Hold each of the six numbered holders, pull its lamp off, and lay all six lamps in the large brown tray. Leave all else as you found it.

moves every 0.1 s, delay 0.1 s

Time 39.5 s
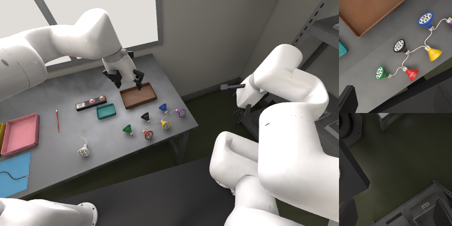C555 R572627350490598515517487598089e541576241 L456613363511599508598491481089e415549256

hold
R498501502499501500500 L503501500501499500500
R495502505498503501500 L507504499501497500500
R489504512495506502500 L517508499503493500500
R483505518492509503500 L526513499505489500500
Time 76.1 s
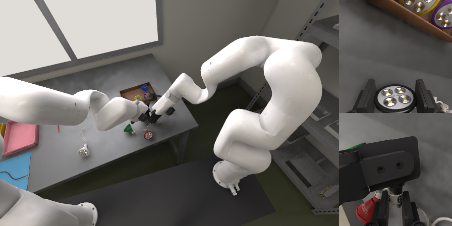C555 R476666354439570463547569555016e567553321 L465665364517585550563452561048e419552270

R501500500 L498500502
R501500499 L495499505
R502501498 L490499509
R503501496 L486499511
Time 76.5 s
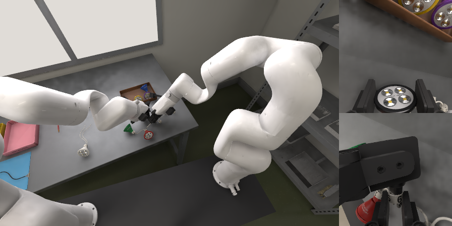C555 R476665355439570464547569555015e567553321 L465665365518585549563452561048e419552270

R504501494 L485499512
L485499511
R501499500 L497500504
hold
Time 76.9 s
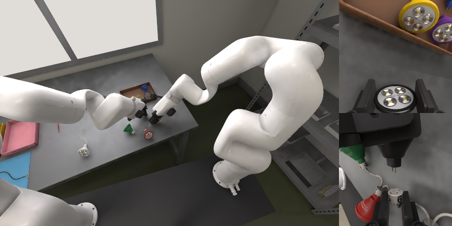C555 R477666354439570464547569555015e567552319 L460665368517585550562452561048e417553271

hold
hold
hold
hold
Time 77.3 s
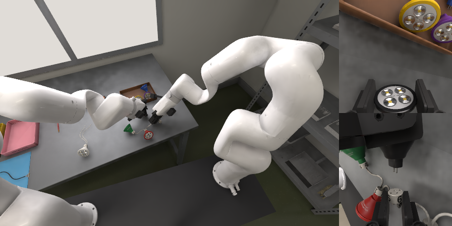C555 R477666353439570463547569555015e567552319 L460665368517585549563452561048e417553271

R500502500 L499493501500501501500
R500503500500500500510 L499485503501503503500
R500503500500500500509 L498469508503505506500
R501500500 L498461513503507509500
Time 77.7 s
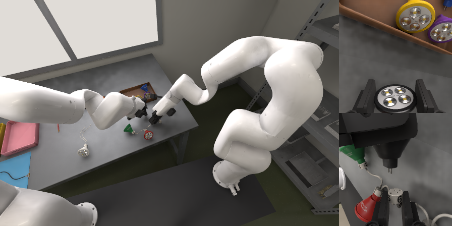C555 R477666353439570463547569555018e567553320 L460662369517585550564452560048e416552269

R504493502 L496458527504509510500
R508485505499502498500 L493467539503510511500
R512478508496505494500 L490483548504509511500
R514473508494509490504 L489491554505509511500
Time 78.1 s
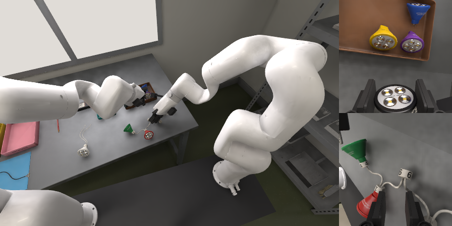C555 R478664354439571464548569554025e566551316 L458648378512585551576459550048e415551266

R515471510492511488500 L490503554504509511500
R515471511492511488500 L490508553505510511500
R515474512492510488500 L493518544505509510500
R513477511493509489500 L495530529504508509500
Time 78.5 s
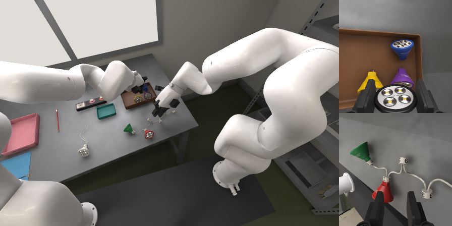C555 R484653358445576466565565540029e559549300 L454647399506583555587469537048e414557280

R509483508494507492500 L497535515503505506500
R506489506496504495500 L499533506
R503495503 L501528501
R501497502499500499500 L501523499
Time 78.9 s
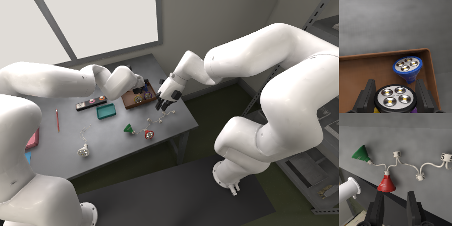C555 R488647361451580466575559529029e557549296 L452657407503582557592476530048e417564291

R501500500 L500515500
L500509500500500500510
L500505500500500500508
hold
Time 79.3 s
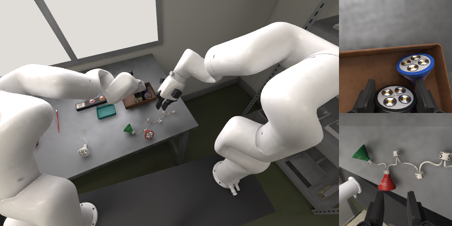C555 R488646362452580465576558528029e557549297 L452666407503582558592476530050e419566293

hold
hold
hold
L500493497
L499484493
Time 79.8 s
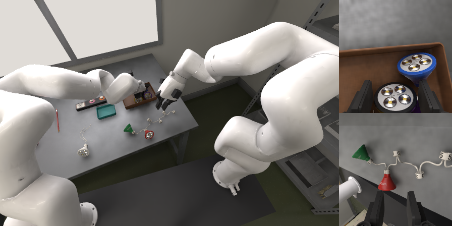C555 R488646362452580465576559528029e558549297 L452666407503582558592476530056e419567294

L499470486
L500463478
L503463465500499500500
L505468455499497500500
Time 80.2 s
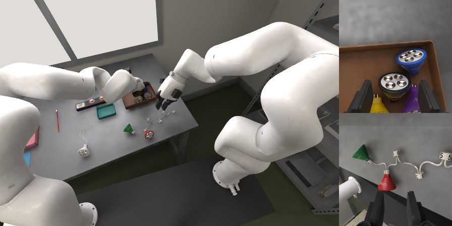C555 R488646362452580465576559528029e558549297 L452657402503581558592476530056e417561286

L506483446498495500500
L508492445499494500507
L507499442499493500500
L508499442499493500500
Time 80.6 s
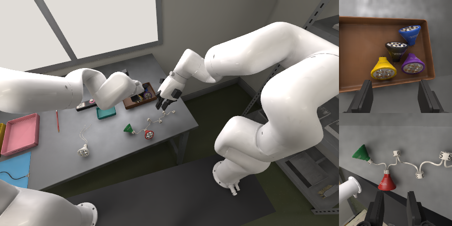C555 R488646362452580464576559528029e558549297 L455648383500582557591476535059e416552268

L508500442498493500500
L509502441498493500500
R497501498 L511503442498493499500
R493501494 L515505444498493500500
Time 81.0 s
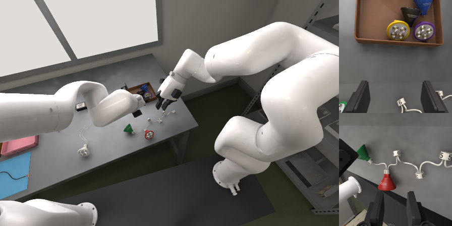C555 R488646362452580464576559528029e558549297 L458647360495582556587475543063e415548251

R485502488 L519508445498493500500
R480502484 L523510447499493500500
R478503482e492501489 L524511452499493500500
R480503483 L524511458499494500500
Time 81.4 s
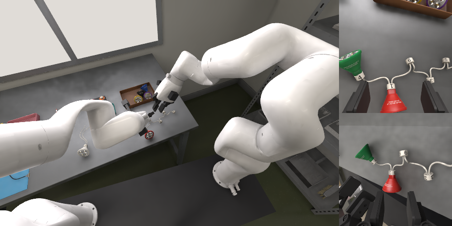C555 R483646358452580464576559528029e557549295 L466650339491583555582475552063e413548238

R485502488 L519508470499496500500
R490502492 L512506480499497500500
R495500496 L506502491
hold
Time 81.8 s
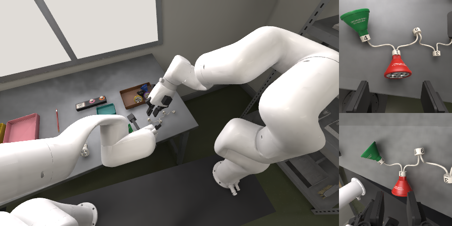C555 R477647352452580465576558528029e555549293 L473653326487584553578475557063e413548236

hold
hold
L501509507500498501500
L502518513501495501500
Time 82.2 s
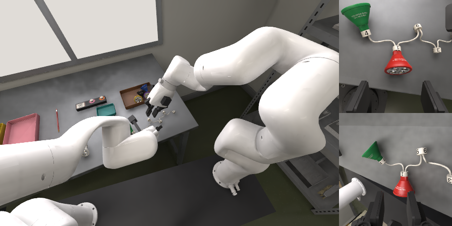C555 R477647352452580465576558528029e555549292 L474654325487584553578476557063e413548236

L500528518502494501500
R500501500 L497527519502496501500
R498504499 L496524515501498501500
R497508498500499500500 L497515511501499500460
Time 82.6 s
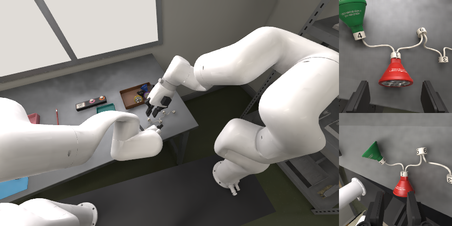C555 R477647352452580465576558528029e555549292 L474662331482583553575476562063e419548250

R493515496500497500500 L499507504501500499460
R491522495500496500500 L499502502501500500460
R490524495500496500500 L500497501503499499460
R490522494500497500500 L501493501507499499490
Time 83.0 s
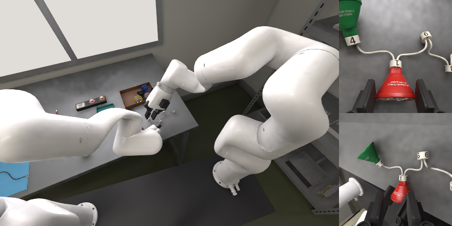C555 R475653351453580463575559531029e559549302 L473666334482582554574475563049e420549255

R491517495500498500500 L501490502510498498490
R494512496501498500500 L501491501510498498490
L500493501
hold
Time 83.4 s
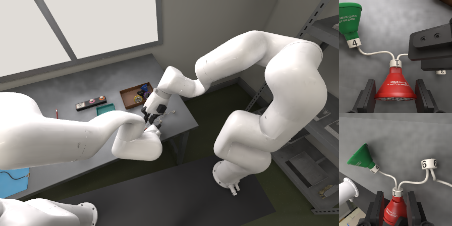C555 R471659349454580461574559533029e565551316 L473663335482576562572467561048e420549253

L500499500501500500500
R500500500
hold
hold
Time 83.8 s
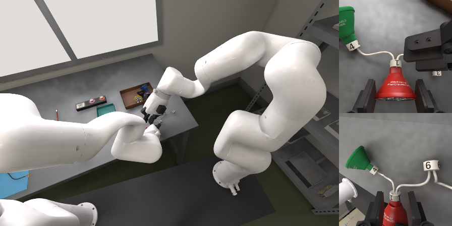C555 R471660349454580461573559534029e565551316 L473663335482575564572465561048e420549252

hold
hold
R498503499
R495507497
R493512494
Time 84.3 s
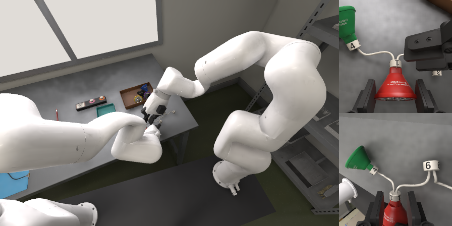C555 R471660349454580461573559534029e565551316 L473663335482575564572465560048e420549252

R492514493
R494512494
R495508496
hold
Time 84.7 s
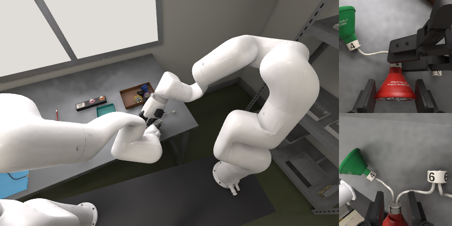C555 R468665346454580461573559534029e565554322 L473663335482575564572465561048e420549252

hold
hold
R500500500500500499471
hold
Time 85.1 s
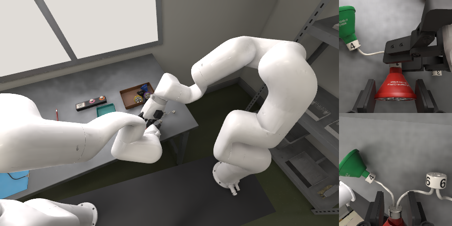C555 R467666346454580461573559534029e565554323 L473663335482575564572465561048e420549252

hold
hold
hold
R499500501 L502499497
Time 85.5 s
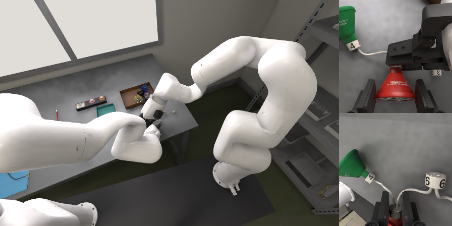C555 R468666346455580461574558534016e564554323 L473663335482575564572465560048e420549252

R499500502 L504498494
R498501503 L507497490
R498501506 L510496487
R498501508 L512495486
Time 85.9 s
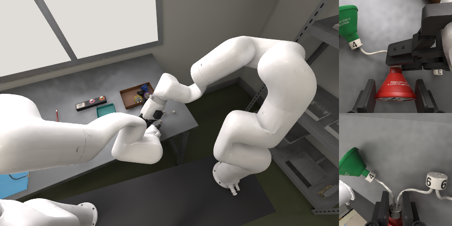C555 R467666345456580460574558534016e564554323 L473663334481575564571466561048e420549251

R498500508 L510495489
hold
L500500499
hold
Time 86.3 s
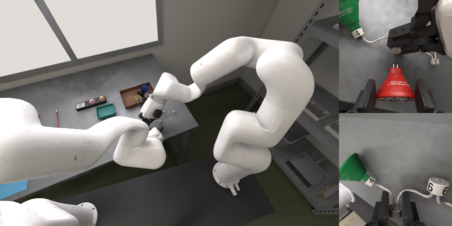C555 R467666347455580461574558534016e564555325 L476661330482575564572465561048e420548249

hold
hold
R500501500 L498495499
R500502500500500500510 L496489497
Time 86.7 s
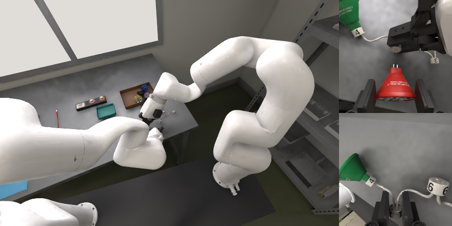C555 R467666347455580461574558534016e564555325 L476661330482575564572465560048e420548249

R500502500500500500509 L494480495
R501500500 L491475494
R504490503 L486472500498499499500
R508480507500499501500 L479473510496498499500
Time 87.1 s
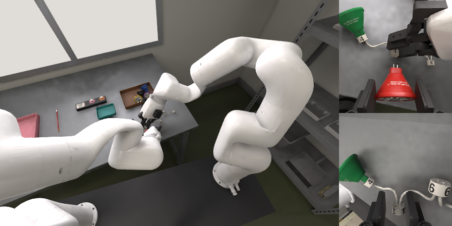C555 R467667347455580461574558534025e564555325 L474655328482575564572465560048e416548240

R511472511501494503500e506492481 L472478524495497499500
R515471514502487505500 L466483535495497498500
R518474518503482506500 L464491542495496498500
R519478521503481507504 L463496545495496498500
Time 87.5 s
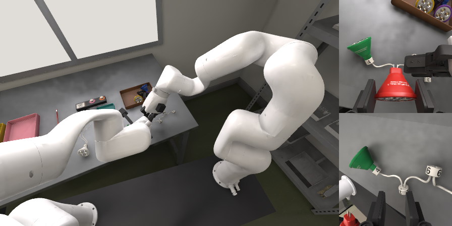C555 R470659350455580460571559538025e566552318 L466646334482578560570467564048e412548233

R521484523503480507500 L467501547494497498500
R522487525503480507500 L470500550495497498500
R522490525503480507500 L477500552495497498500
R524492526503481507500 L482500554495497498500
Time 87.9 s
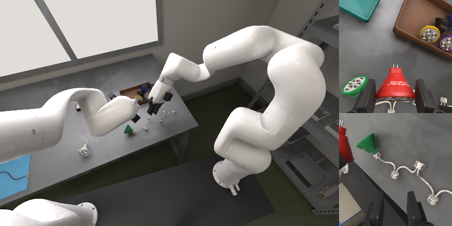C555 R477651358459578453553563557029e570553322 L452645351482583553566470569048e413548243

R524493526503480507500 L485500556495497498500
R523493525503480507500 L487501556495497498500
R521493525503481506500 L489502556495497498500
R519494522503483506500 L490506554495497498500
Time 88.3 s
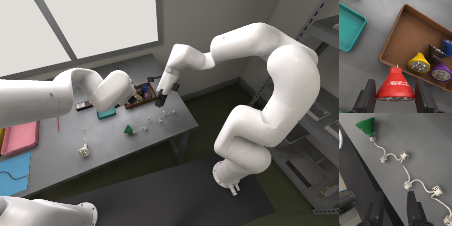C555 R487647369465576445526564572029e575558331 L443645375482588545561475575048e416550261

R514495517502487504500 L491518543496497499500
R510498511501492502500 L493529531498498499500
R504499505501496501500 L497536516
L499533507
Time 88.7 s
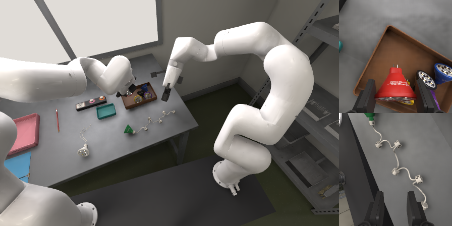C555 R493645377471576442509563578029e577563337 L439652393482591538558479579048e418556279

L502529501
L502523499
L500515499500500500500
L500510499500500500510
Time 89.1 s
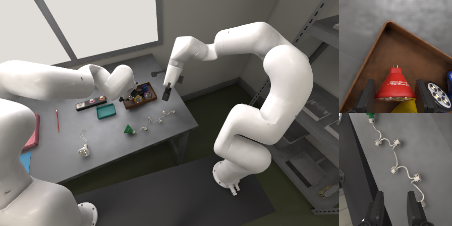C555 R493645377471576442507562578029e578563337 L439663395482590539558478579048e419560285

L501505500500500500507
hold
L500500500
hold
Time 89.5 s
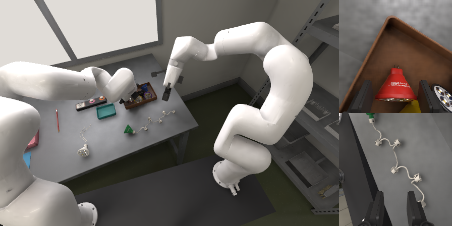C555 R493645377471576442507562578029e577563337 L439666395482591539558478579055e419561286

hold
L501493498
L502484495
L504469490
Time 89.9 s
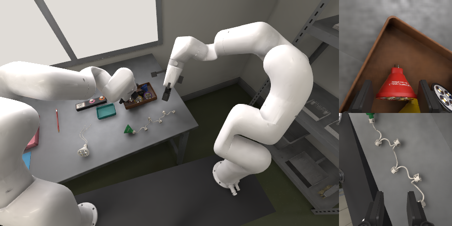C555 R493645377471576442507562578029e578563337 L439664394482591539558478579056e419561286

L505461483
L507460472501496501500
R499500500 L508468460501492503508
R497500497 L508481449501490504500
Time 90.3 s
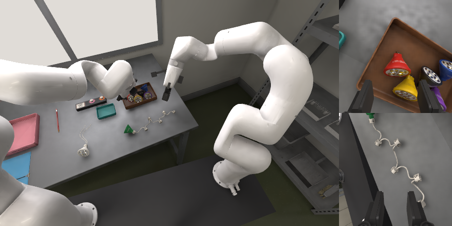C555 R493645377471576442507562578029e578563337 L441650386481590539555477580056e418555275

R492501494 L507490445502489504500
R485502487 L506499443502489503500
R477502482 L507503443502489503500
R472503476 L506507443502489504500
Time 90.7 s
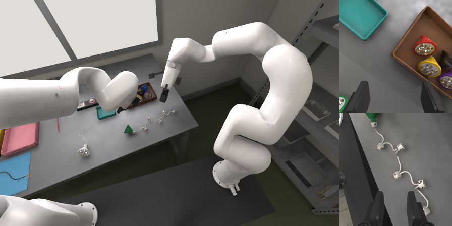C555 R489646374471576442507562578029e577562337 L445646365471588539545477586064e417549259

R469504474 L506512444502489504500
R471504476500500500500e493500501 L505515448502490504500
R476503480 L505516455501491503500
R483502486 L504514467500493503500
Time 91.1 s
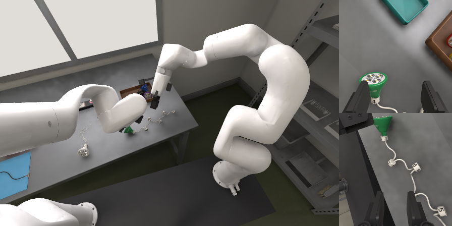C555 R478647364472576442507562578029e573562337 L447651344462585537533475591064e415548248

R489501490 L503509478500495502500
R495501497 L501504491
R499501500
L500500500500500500500
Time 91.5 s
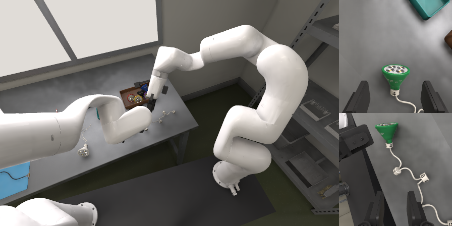C555 R474648361472576442507562578029e571562337 L448654336458584535528476593064e415548246

hold
hold
L496509504500502500500
L492518508500503500500
R500500500 L486528511499503501500
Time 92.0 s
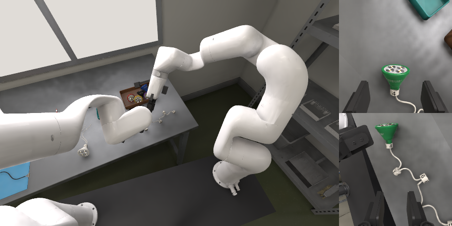C555 R474648361471576442507562578029e571562337 L448654337459584536529475592064e415548246

L487527513500503500500
L488523510
L491516506
L497507503501501500500
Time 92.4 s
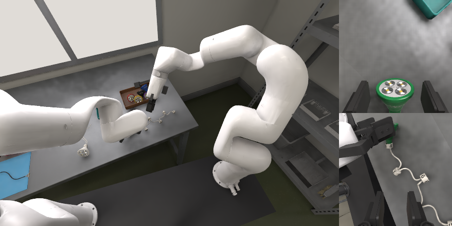C555 R474648361471576442507562578029e572562337 L443665341459584536532476592064e417548254

hold
L500500500
L500500500500500500460
L500500500500500500460
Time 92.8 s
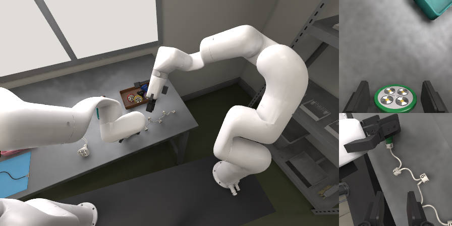C555 R474648361471576442507562578029e572562337 L442667342459584537533476591064e417549255

L500500500500500500460
L500500500500500500460
L500500500500500500490
L500500500500500500490
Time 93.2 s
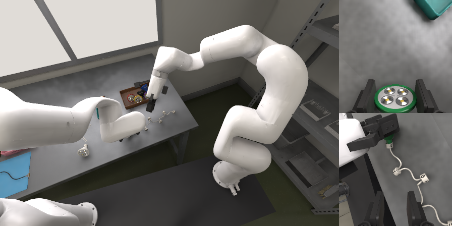C555 R474648361471576442507562578029e572562337 L442667342459584537533476591048e417549255

L500500500500500500490
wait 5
Le504500497
Le505500496
Le508500494
Le515500489
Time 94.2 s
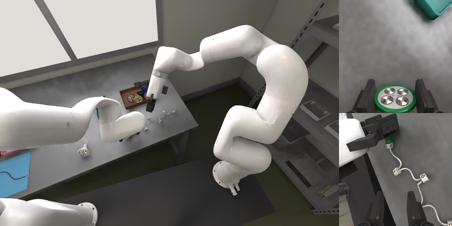C555 R474648361471576442507562578029e572562337 L442667341459584537533476591048e418549255

L500500500e528502481
Le543505474
Le552510470
R496501496 L499506498501501498500e537509474
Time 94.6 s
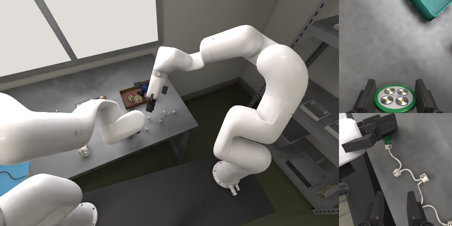C555 R474648361471576442507562578029e572562337 L442666342459583537533476591048e425549249

R490503491500501500500 L500499501505502494500
R480508479500501500500 L499498501509503491500
R473512471500502500500 L501497501511504488500
R470519466500503500500 L501496500513504486500
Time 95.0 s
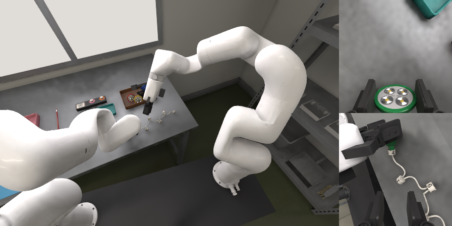C555 R469650356471576442508562578029e570562337 L442666342467583545533466588048e435552241

R473524469 L501495501513504486500
R483524478500503500500 L501496500511504488500
R490519487 L501497500509503490500
R497511495
